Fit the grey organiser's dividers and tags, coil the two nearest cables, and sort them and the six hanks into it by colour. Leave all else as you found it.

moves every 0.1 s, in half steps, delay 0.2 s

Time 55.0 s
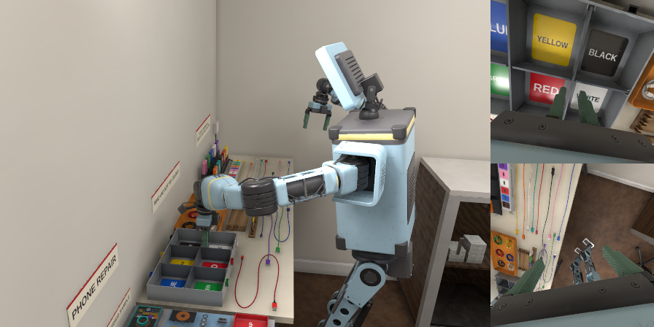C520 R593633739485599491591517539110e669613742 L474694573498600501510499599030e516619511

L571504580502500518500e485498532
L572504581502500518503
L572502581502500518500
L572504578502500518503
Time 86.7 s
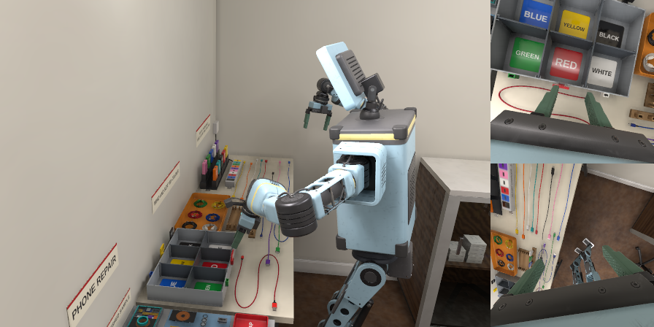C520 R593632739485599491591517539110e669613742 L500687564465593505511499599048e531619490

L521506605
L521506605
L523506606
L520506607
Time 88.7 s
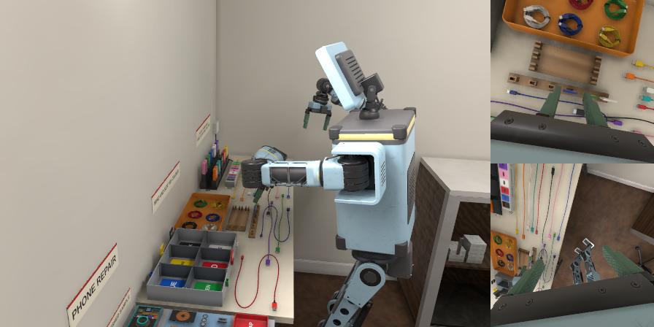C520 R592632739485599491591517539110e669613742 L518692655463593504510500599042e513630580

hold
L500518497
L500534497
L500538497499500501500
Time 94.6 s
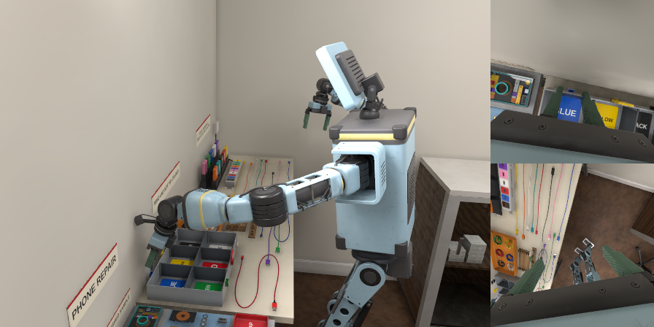C520 R592633739486599491591517539110e669613742 L430691530462593504511500599035e521622502

hold
L500504500
L499508501501500499500
L499508501
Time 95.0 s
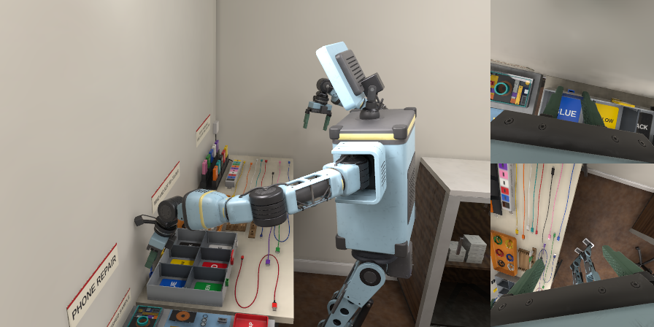C520 R593633739485599491591517539110e669613742 L430692530462593504511500599035e521623502

L500508503
L501510501
L500512500
L500510500
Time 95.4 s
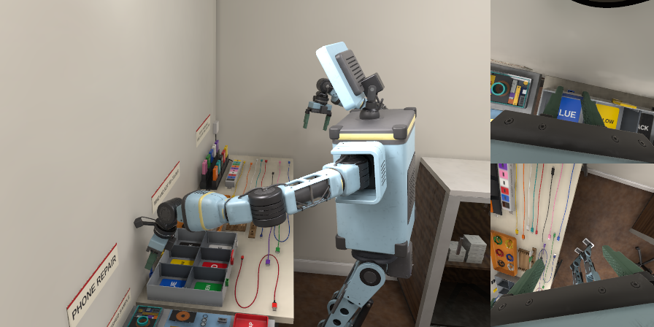C520 R593633739485599491591517539110e669613742 L430694530463593505511499599035e521623503

L499510501
L500510500
L500510500
L500510500
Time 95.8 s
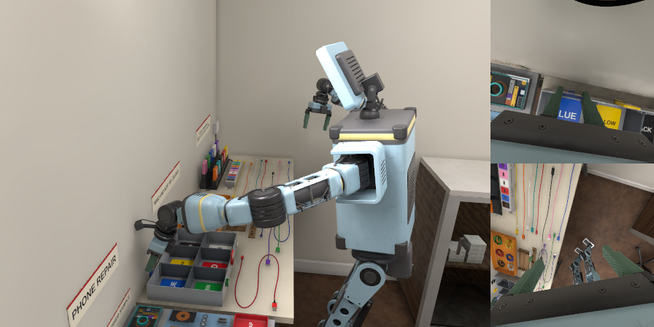C520 R593633739486599491591517539110e669613742 L430696531463593505511499599035e520624504

L500512500
L500510500
L500510500
L500510500
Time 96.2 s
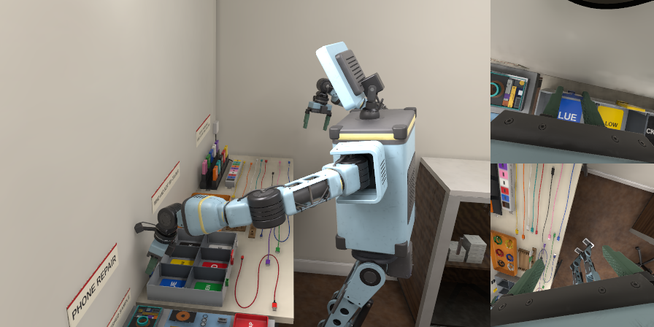C520 R593633739486599491591517539110e669613742 L430698531463593505511499599035e520625504

L500510500
L500510500500500500500
L500502500
hold
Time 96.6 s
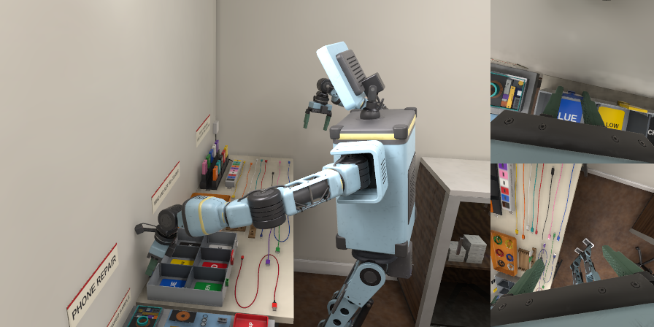C520 R593633739485599491591517539110e669612742 L430699531462592505510499599035e520626505

hold
hold
hold
hold
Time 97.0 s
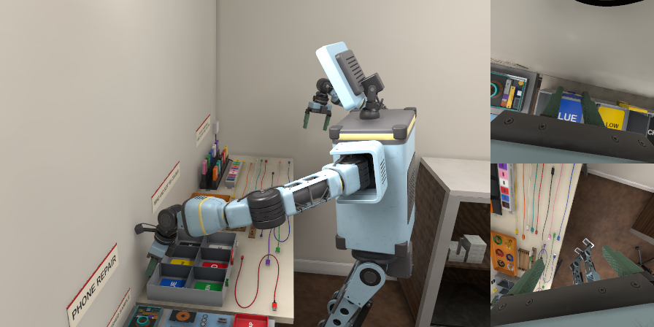C520 R593633739486599491591517539110e669613742 L430699531463593505510499599035e520625504

hold
hold
L500502500500500500516
hold
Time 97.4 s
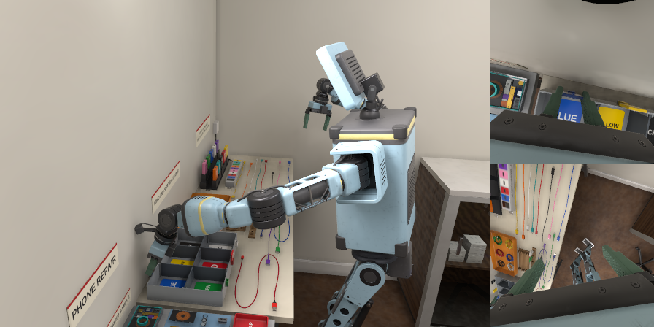C520 R593633739485599491591517539110e669613742 L430699531463593505510499599035e520625504

L500500500
hold
hold
hold
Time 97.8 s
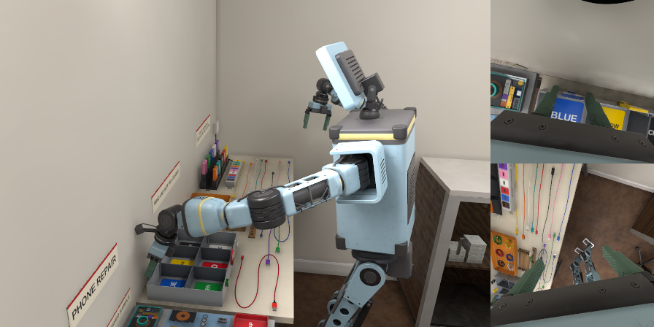C520 R593632739485599491591517539110e669613742 L430699531463593505511499599051e520626504

R500500500
L501494499
L507464501
L516436506
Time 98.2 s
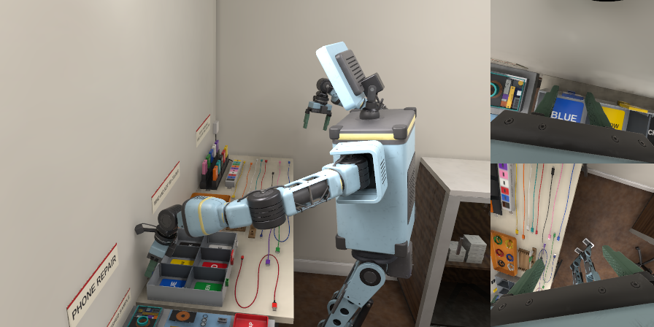C520 R593632739486599491591517539110e669613742 L430698531463593505511499599051e520625504

L531442534
L546466563
L554488584
L556500591500500500497
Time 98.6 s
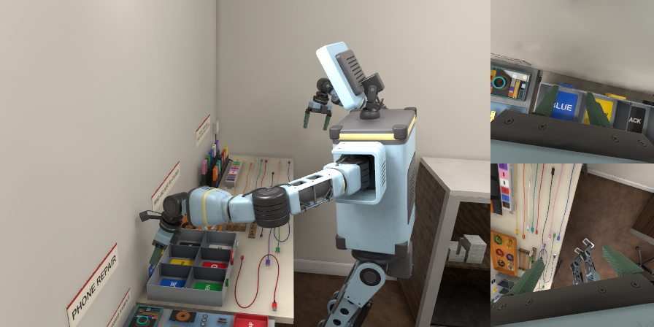C520 R593632739485599491591517539110e669613742 L436688537462593505511499599051e523621499

L559506593
L559504590
L557504592e484498523
L557504592
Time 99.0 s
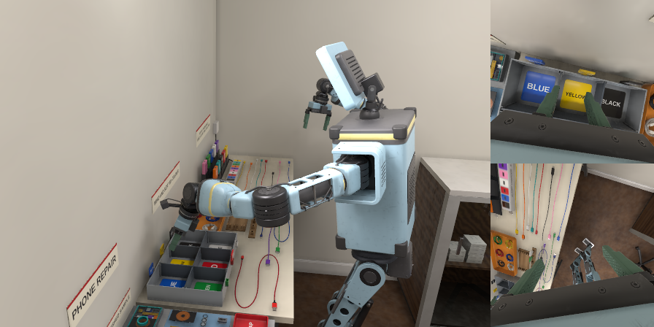C520 R593632739486599491591517539110e669613742 L449688557462592504510499599048e522621500

L557504592
L557506592
L557504592
L557504592
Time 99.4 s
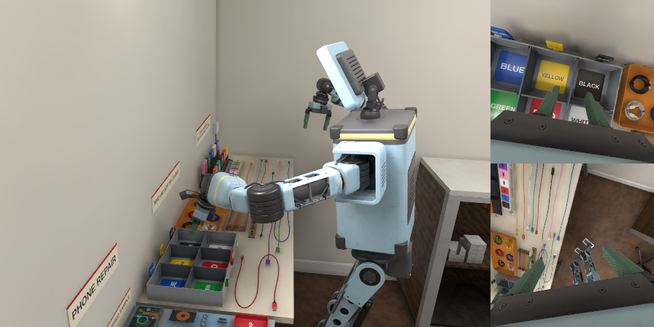C520 R593633739486599491591517539110e669612742 L461689577462593505511499599048e518622508

L557504592
L557504592500500500497e472504567
L559504593500500500497
L557502592
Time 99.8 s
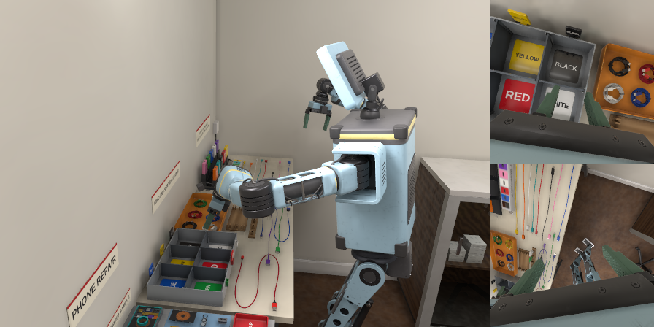C520 R593632739486599491591517539110e669612742 L474690596463593505510499599045e512624520

L559504590
L559504590
L559504593
L559504593
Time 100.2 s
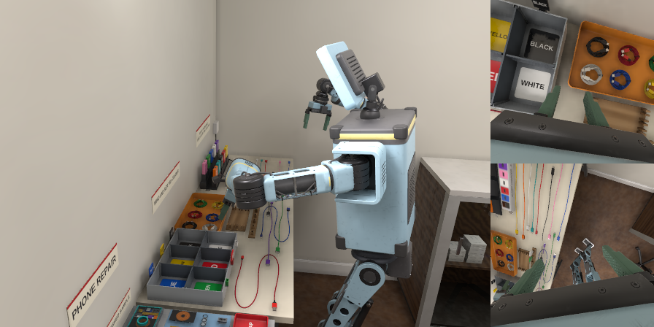C520 R593632739486599491591517539110e669612742 L487690616463593504510499599045e508626537

L557504592
L557504592
L557504592
L559504590499500499497
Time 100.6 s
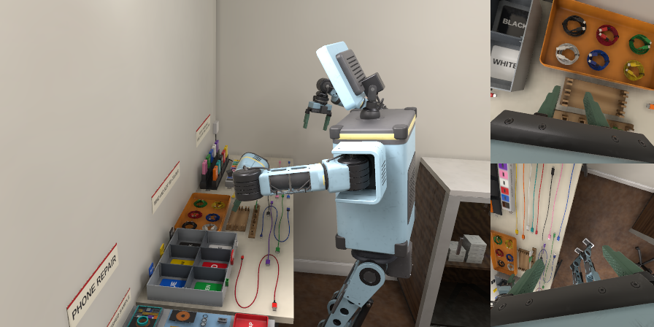C520 R593632739486599491591517539110e669612742 L499691636463593504510500599045e508629558

L559502590499500499497
L557502592
L557504592
L555504585
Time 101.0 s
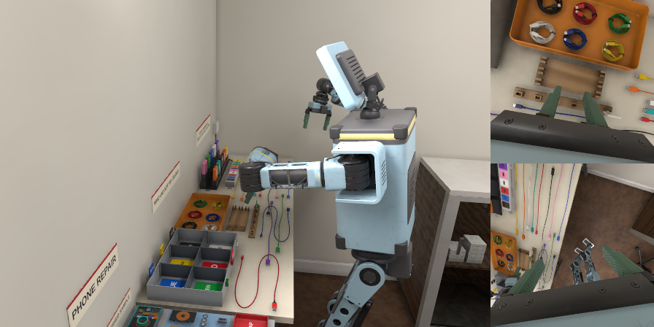C520 R593632739486599491591517539110e669612742 L512692655463593503510500599042e514631579

L535502553
hold
L499500499
hold
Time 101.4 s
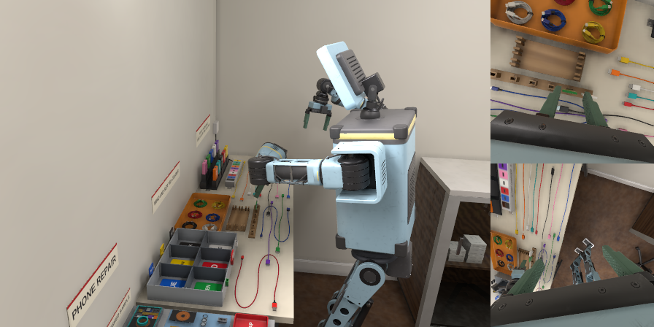C520 R593633739485599491591517539110e669612742 L520692667463593503510501599042e520632592

hold
hold
L500516500
L500532497501500501500
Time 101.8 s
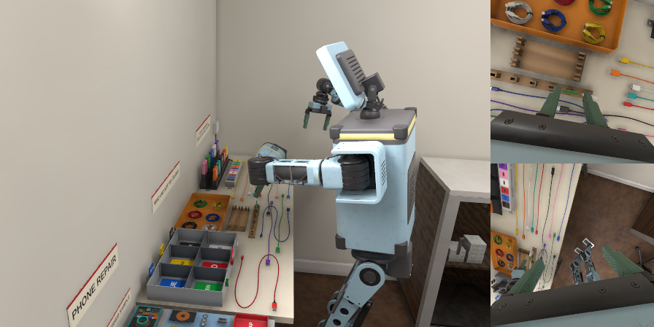C520 R593633739485599491591517539110e669612742 L520692667463593504510500599042e520632591

L501538496
L501536499
L500532500
L500530500
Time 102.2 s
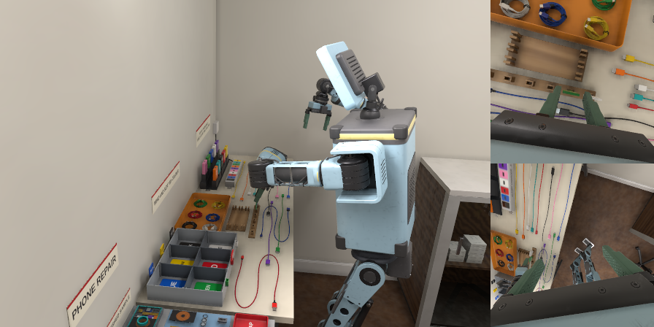C520 R593632739486599491591517539110e669612742 L520699667463593504510500599042e521635591

L500528500
L500526500
L501516501
L501506501500502500500
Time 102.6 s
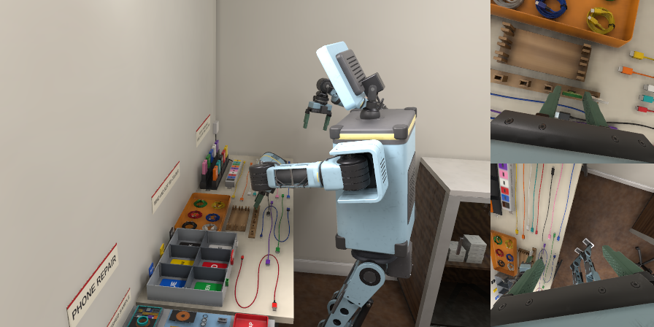C520 R593632739485599491591517539110e669612742 L520705667463593504510500599042e522638591

hold
L499500499500500500480
L500500500
hold
